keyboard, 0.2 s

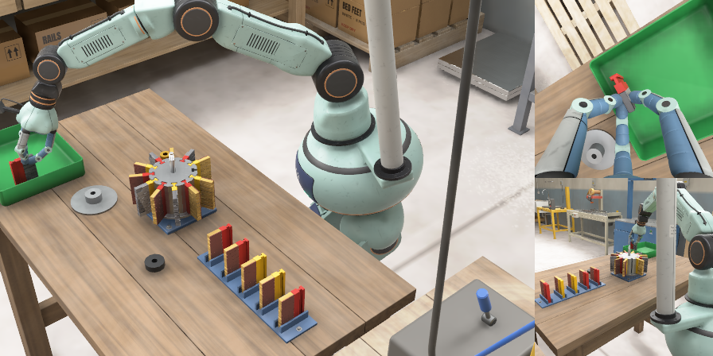R -581 1030 1462, -35 92 -16, 32 28 90, 6, tips 0 -11 145, 15 8 147, -6 0 145. Base. Camera 1120, 0 60 80, 100 0 0

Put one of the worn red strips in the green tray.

> f9 x6
